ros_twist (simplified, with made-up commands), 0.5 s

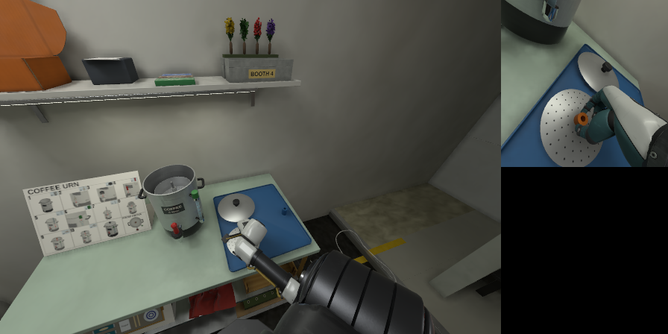R 387 -370 24, 0 1 -100, 88 -48 0, 11, tips 15 28 124, 16 62 125, 7 44 67, -10 40 60, -21 39 54. Base. Head -46 35. Camera 59 -68 747, 56 -59 -58, -72 -69 1

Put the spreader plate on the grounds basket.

twist: {linear: {x: 0.020, y: -0.005, z: 0.158}, angular: {x: 0.00, y: 0.00, z: 0.00}}
gripper: {position: 0.000}
thumb: {thumb_x: 0.000, thumb_y: 0.000, thumb_z: 0.000}
index: {index_x: 0.000, index_y: 0.000, index_z: 0.000}
middle: {middle_x: 0.000, middle_y: 0.002, middle_z: -0.008}
ring: {ring_x: 0.000, ring_y: 0.002, ring_z: -0.004}
little: {little_x: -0.001, little_y: 0.003, little_z: -0.005}
cmd_vel: {linear: {x: 0.000, y: 0.000}, angular: {z: 0.000}}
head: {pan: 0.00, tilt: 0.00}
